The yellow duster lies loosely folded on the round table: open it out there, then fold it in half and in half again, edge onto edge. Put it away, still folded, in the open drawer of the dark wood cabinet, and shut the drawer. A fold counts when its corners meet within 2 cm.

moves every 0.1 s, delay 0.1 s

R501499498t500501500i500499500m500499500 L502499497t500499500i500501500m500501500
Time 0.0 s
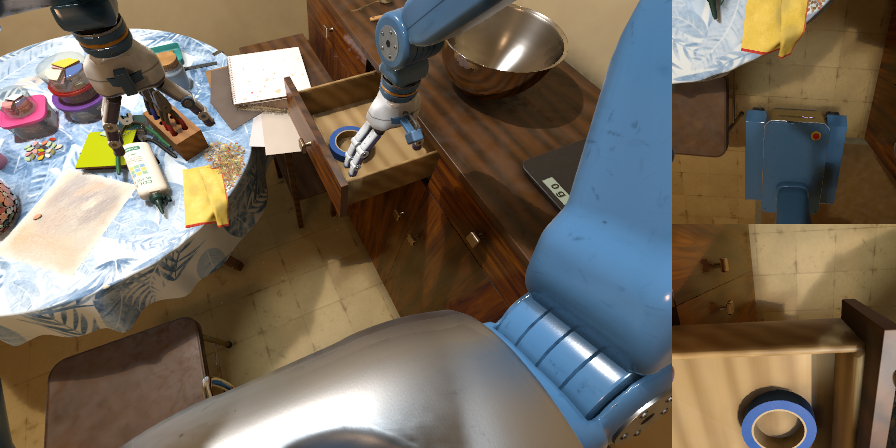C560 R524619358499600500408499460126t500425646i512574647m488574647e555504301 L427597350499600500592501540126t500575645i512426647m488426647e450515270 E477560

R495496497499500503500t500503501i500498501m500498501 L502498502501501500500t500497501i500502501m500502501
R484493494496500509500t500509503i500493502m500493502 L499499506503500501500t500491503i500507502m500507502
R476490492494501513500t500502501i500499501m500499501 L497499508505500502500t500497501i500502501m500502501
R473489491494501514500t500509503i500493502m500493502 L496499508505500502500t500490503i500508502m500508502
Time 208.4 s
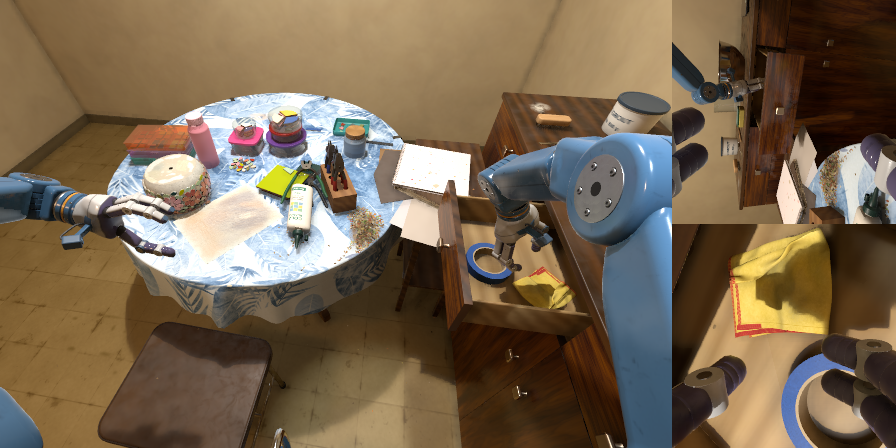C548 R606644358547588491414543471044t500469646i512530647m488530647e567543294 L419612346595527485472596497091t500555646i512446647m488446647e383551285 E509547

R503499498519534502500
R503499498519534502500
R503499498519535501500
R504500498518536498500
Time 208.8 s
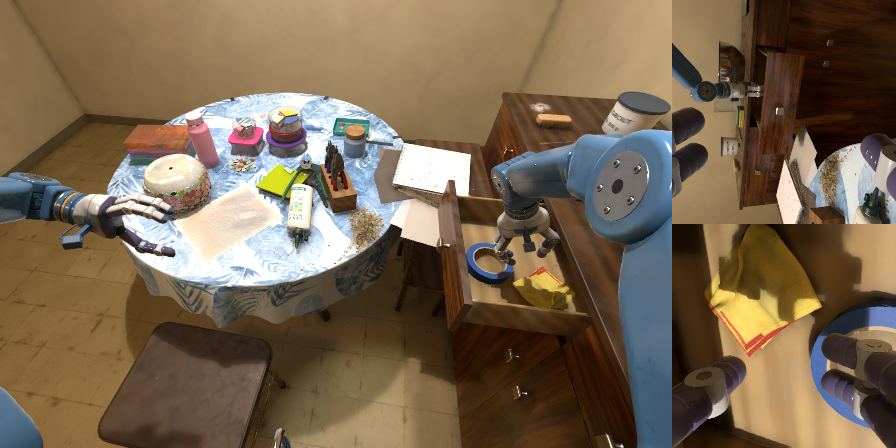C548 R607644358541591493413541527044t500469646i512530647m488530647e571542293 L419612346595527485472596497091t500555646i512446647m488446647e383551285 E509547

R504501499517536496500
R504501499516535495500
R504501498516535495500
R504501498517536495500
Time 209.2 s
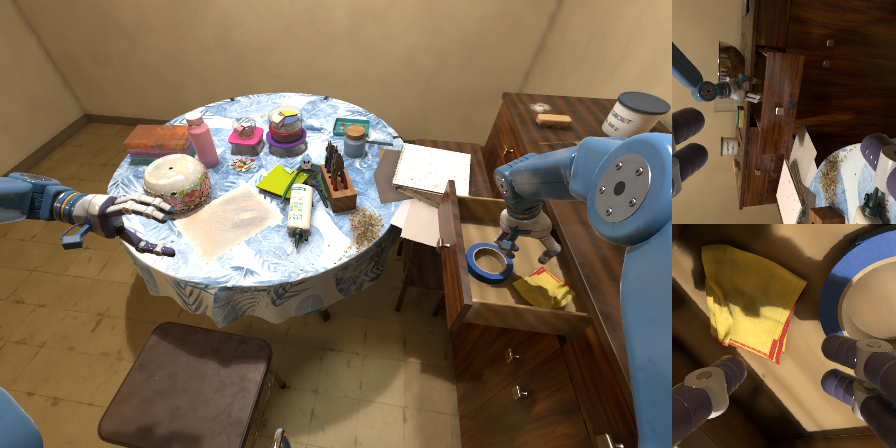C548 R609645359543590493442533575044t500469646i512530647m488530647e571543293 L419612346595527485472596497091t500555646i512446647m488446647e383551285 E509547

R506503499518535492500
R510507500517532488500
R511509499515528486500
R510508499512522487500
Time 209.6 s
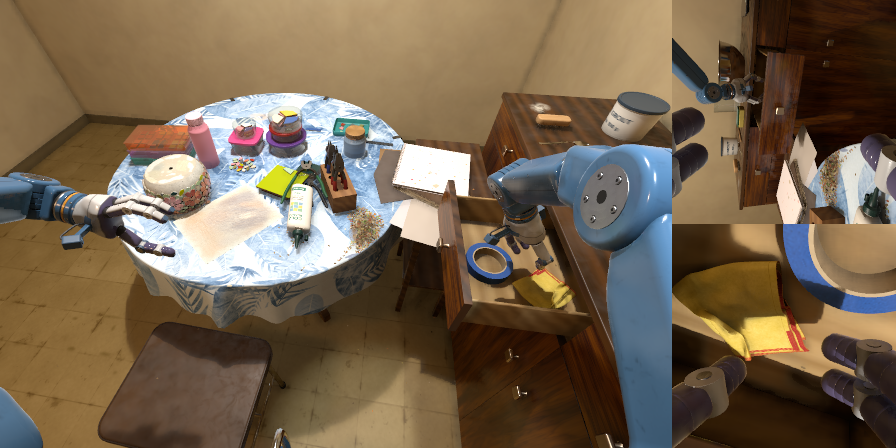C548 R612648360552585492487517598044t500469646i512530647m488530647e570549295 L419612346595528485472596497091t500555646i512446647m488446647e383551285 E509547

R509507499510516488500
R510509497508513488500
R512512495506511486500
R516518494504509484500
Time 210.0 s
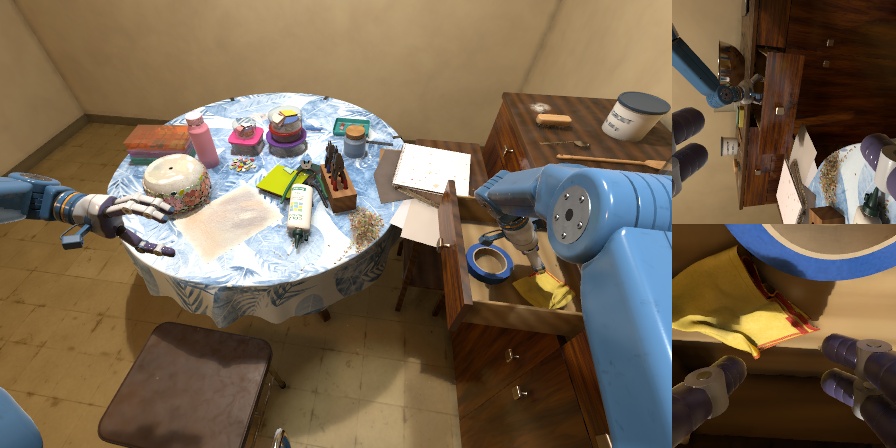C548 R617653360565575489510506599044t500469646i512530647m488530647e568558298 L419612346595528485472596497091t500555646i512446647m488446647e383551285 E509547

R514517494502506486500
R508510493
hold
hold
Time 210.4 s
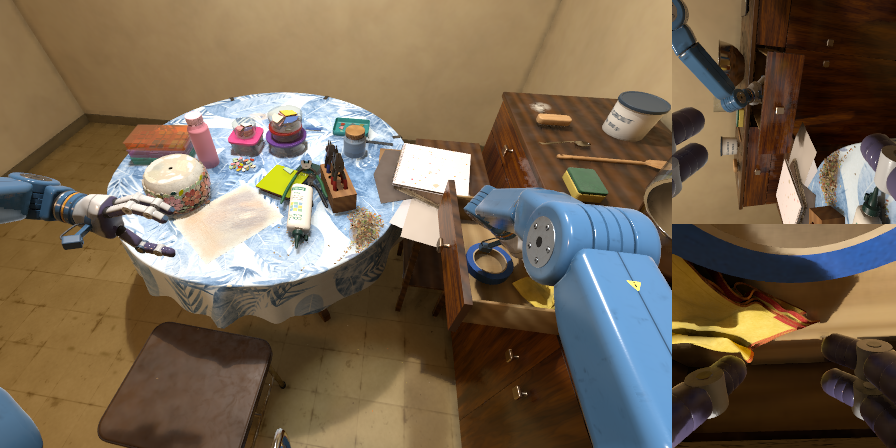C548 R622656361573567488516501599044t500469646i512530647m488530647e568568299 L419612346595528485472596496091t500555646i512446647m488446647e383551285 E509547

hold
hold
R501503485499500500500t500501500
R504503481t500504499i500497499m500497499
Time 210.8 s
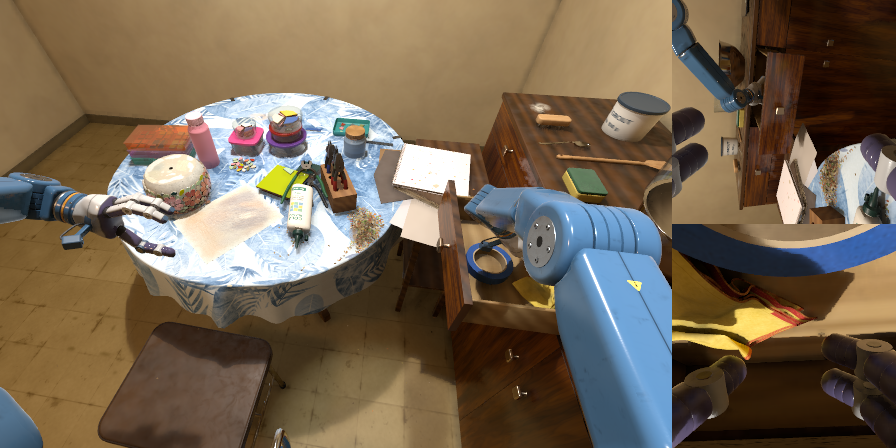C548 R622656361573568488516500599044t500469646i512530647m488530647e568567299 L419612346595527485472596496091t500555646i512446647m488446647e383551285 E509547

R506502480500500499500t500505500i500495500m500495500
R507501481t500504499i500497499m500497499
R506501481t500503500i500497500m500497500
R506501482t500504500i500496500m500496500
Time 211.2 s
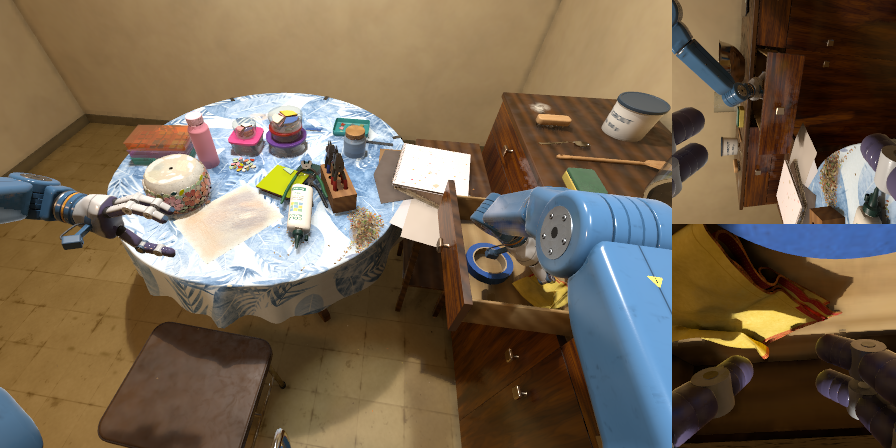C548 R625657355573567489516500599035t500474645i512526646m488526646e570562298 L419612346595527485472596497091t500555646i512446647m488446647e383551285 E509547

R507502483500500500500
R507501484t500504501i500496501m500496501
R507503485500500499500t500501500i500499500m500499500
R508504486500500498500t500504499i500497499m500497499
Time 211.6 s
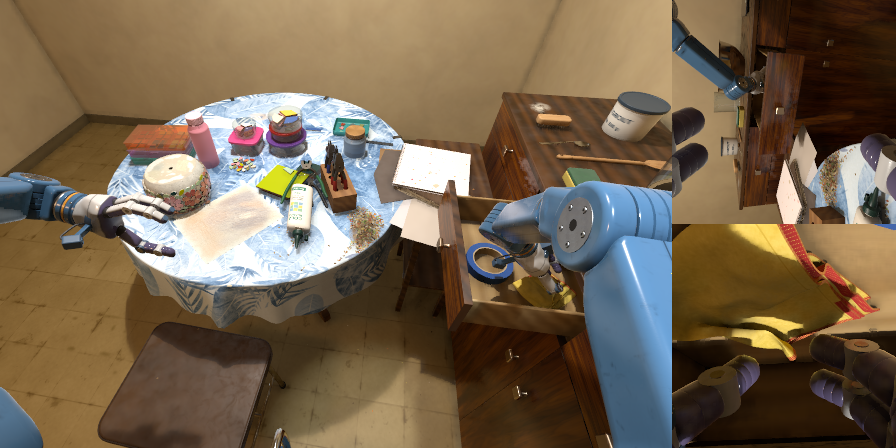C548 R627659350573567489515500599028t500478646i512522647m488522647e573559297 L419612346595527485472596497091t500555646i512446647m488446647e383551285 E509547

R508505487500500498500t500501500i500499500m500499500
R507504488500500497500t500505498i500496499m500496499
R507501487t500509497i500493498m500493498
R506499487499500498500t500511496i500491498m500491498
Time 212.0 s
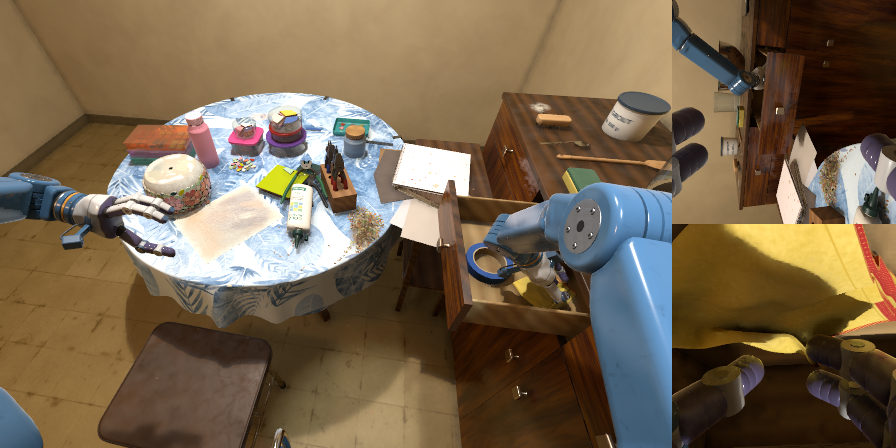C548 R631661345575565488515500599019t500482644i512519645m488519645e575560297 L419612346595527485472596497091t500555646i512446647m488446647e383551285 E509547

R506498489500500498500t500499501i500501501m500501501
R506498488500500498500t500493503
R507498489500500497500
R506499489
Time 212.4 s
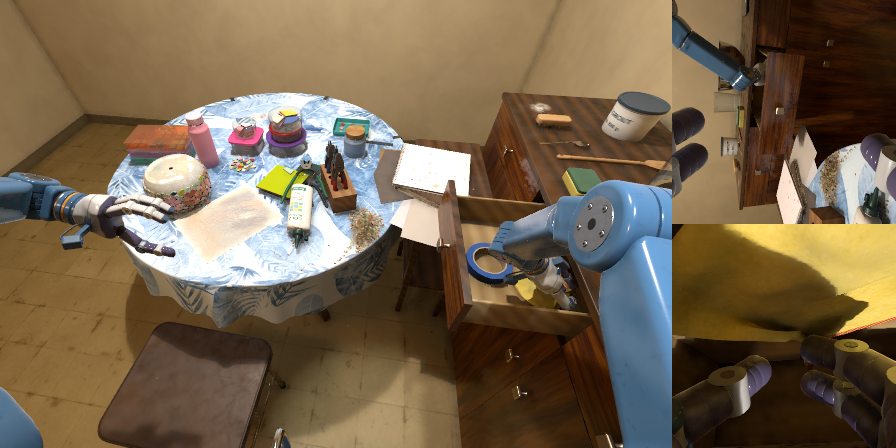C548 R633661342577563488515500599021t500481645i512519646m488519646e577559296 L419612346595527485472596497091t500555646i512446647m488446647e383551285 E509547

R506499488500500498500
R506498489500500498500
R504498492
hold
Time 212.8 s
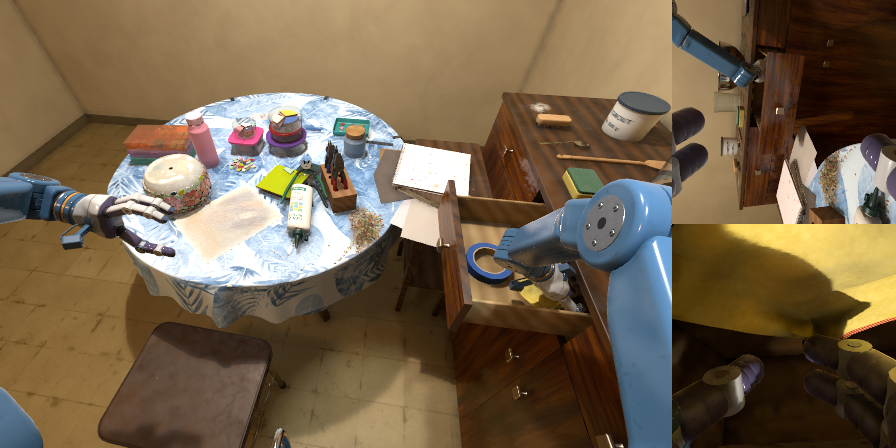C548 R635661339578561488515499599023t500479645i512519646m488519646e578558296 L419612346595527485472596497091t500555646i512446647m488446647e383551285 E509547

hold
hold
R494494498
R489490499500500501500
R485489501500499503500
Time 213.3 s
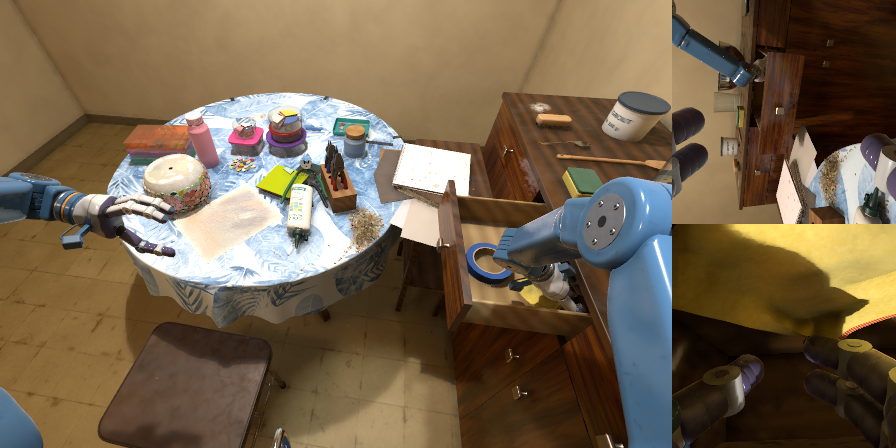C548 R633659339578561488515500599023t500479645i512519646m488519646e577556296 L419612346595528485472596497091t500555646i512446647m488446647e383551285 E509547

R483490504500497505500
R480492507499495508500
R478492509498493511500
R477494510498492512500
